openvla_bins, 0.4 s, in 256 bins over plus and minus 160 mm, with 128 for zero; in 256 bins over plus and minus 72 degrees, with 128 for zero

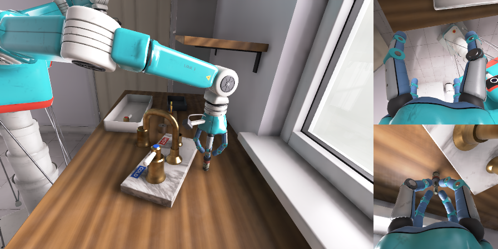R 67 80 550, -8 90 44, 24 -41 88, 22, tips 0 -18 123, 18 0 123, 0 17 123, -17 0 123. L -430 -408 933, -9 90 44, 67 38 -64, 126, tips 0 73 123, 73 0 123, 0 -73 123, -73 0 123. Base. Camera 379, 9 -89 -44

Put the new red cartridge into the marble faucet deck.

128 124 126 128 128 128 57 128 128 128 128 128 128 128 128 128 128 128 128 128 128 128 128 128 128 255 128 128 128 128 128 128 128 128 128 128 128 128 128 128 128
